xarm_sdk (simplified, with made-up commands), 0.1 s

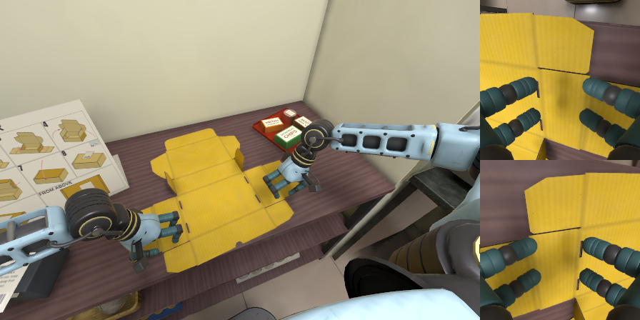R 386 -288 47, 1 34 -94, -1 94 34, 40, tips 19 -28 112, 19 28 112, -19 28 112, -19 -28 112. L 385 54 47, 1 -33 -94, 0 94 -33, 39, tips 19 28 112, 19 -28 112, -19 -28 112, -19 28 112. Base. Camera 125 -34 573, 61 -28 -74, -42 -91 0
right.set_servo_cartesian([386.0, -288.3, 47.5, 160.0, 0.6, -179.9])
right.set_gripper_position(301)
right.move_thumb(18.6, -27.9, 112.1)
right.move_index(18.6, 27.9, 112.2)
right.move_middle(-18.6, 27.7, 112.0)
right.move_ring(-18.6, -27.6, 111.9)
left.set_servo_cartesian([384.6, 53.9, 46.8, -160.4, 0.6, -179.9])
left.set_gripper_position(299)
left.move_thumb(18.6, 27.6, 111.9)
left.move_index(18.6, -27.9, 112.4)
left.move_middle(-18.6, -27.9, 112.4)
left.move_ring(-18.6, 28.0, 112.2)
base.move(0.0, 0.0, 0.0)

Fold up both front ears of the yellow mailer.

right.set_servo_cartesian([352.6, -291.5, 34.7, 159.9, 0.1, -179.7])
right.set_gripper_position(307)
right.move_thumb(18.6, -28.1, 112.2)
right.move_index(18.6, 28.6, 112.2)
right.move_middle(-18.6, 28.7, 112.0)
right.move_ring(-18.6, -28.7, 111.9)
left.set_servo_cartesian([350.2, 57.4, 33.4, -160.3, 0.0, -180.3])
left.set_gripper_position(302)
left.move_thumb(18.6, 28.3, 112.5)
left.move_index(18.6, -28.1, 112.5)
left.move_middle(-18.6, -28.1, 112.5)
left.move_ring(-18.6, 28.7, 112.5)
base.move(-0.1, 0.0, 0.0)
